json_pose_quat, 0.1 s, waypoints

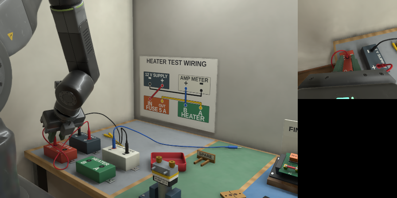R 414 349 62, 13 66 -74, 98 -18 0, 24. Base. Camera -28 -394 347, 75 63 -20, 64 -77 0
{"arm": {"position": [0.414, 0.349, 0.062], "rotation": [0.228, -0.718, -0.597, -0.277], "gripper": 0.024}, "base": [0.000, 0.000, 0.000]}

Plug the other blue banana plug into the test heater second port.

{"arm": {"position": [0.412, 0.335, 0.077], "rotation": [0.228, -0.714, -0.602, -0.276]}}
